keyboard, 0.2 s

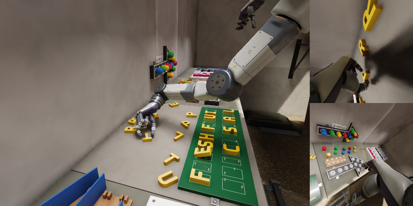R 488 -47 1016, 0 100 0, -25 0 97, 96, tips 15 -12 123, 21 106 124, 4 106 125, -13 107 122, -28 104 102. L -49 389 677, 12 67 -74, 99 0 16, 22, tips 15 -21 125, 15 -73 125, 7 -43 74, -10 -40 66, -21 -39 60. Base. Camera 413, -1 34 94, 100 3 0

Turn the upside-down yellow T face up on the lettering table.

L> f6
